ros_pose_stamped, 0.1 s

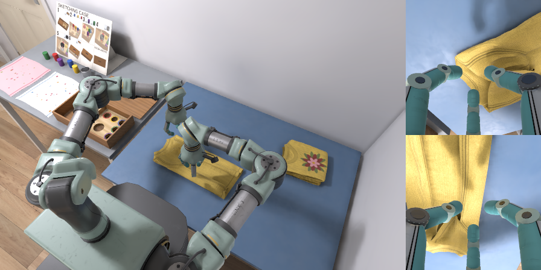R 430 -9 93, 0 -1 -100, -91 42 0, 35, tips 0 -25 147, 22 13 147, -22 13 146. L 559 152 87, 0 0 -100, 3 -100 0, 35, tips 0 26 147, 22 -13 147, -22 -13 147. Base. Camera -24 -304 1016, 53 30 -79, 50 -86 1
right_pose: {position: {x: 0.4304, y: -0.0094, z: 0.0934}, orientation: {x: 0.538, y: -0.843, z: 0.002, w: 0.002}}
right_gripper: {position: 0.0350}
right_thumb: {thumb_x: 0.0000, thumb_y: -0.0253, thumb_z: 0.1466}
right_index: {index_x: 0.0221, index_y: 0.0129, index_z: 0.1466}
right_middle: {middle_x: -0.0222, middle_y: 0.0129, middle_z: 0.1464}
left_pose: {position: {x: 0.5587, y: 0.1520, z: 0.0873}, orientation: {x: 1.000, y: 0.017, z: -0.001, w: 0.001}}
left_gripper: {position: 0.0353}
left_thumb: {thumb_x: 0.0000, thumb_y: 0.0255, thumb_z: 0.1466}
left_index: {index_x: 0.0221, index_y: -0.0130, index_z: 0.1467}
left_middle: {middle_x: -0.0225, middle_y: -0.0129, middle_z: 0.1469}
base: {forward: 0.0000, left: 0.0000, turn_left: 0.000}

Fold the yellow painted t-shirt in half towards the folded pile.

right_pose: {position: {x: 0.4271, y: 0.0307, z: 0.0943}, orientation: {x: 0.478, y: -0.878, z: 0.002, w: 0.003}}
right_gripper: {position: 0.0356}
right_thumb: {thumb_x: 0.0000, thumb_y: -0.0259, thumb_z: 0.1468}
right_index: {index_x: 0.0224, index_y: 0.0130, index_z: 0.1467}
right_middle: {middle_x: -0.0225, middle_y: 0.0130, middle_z: 0.1465}
left_pose: {position: {x: 0.5628, y: 0.1577, z: 0.0853}, orientation: {x: 0.998, y: -0.057, z: 0.000, w: -0.001}}
left_gripper: {position: 0.0362}
left_thumb: {thumb_x: 0.0000, thumb_y: 0.0262, thumb_z: 0.1471}
left_index: {index_x: 0.0224, index_y: -0.0132, index_z: 0.1468}
left_middle: {middle_x: -0.0228, middle_y: -0.0130, middle_z: 0.1470}
base: {forward: 0.0002, left: 0.0000, turn_left: 0.000}
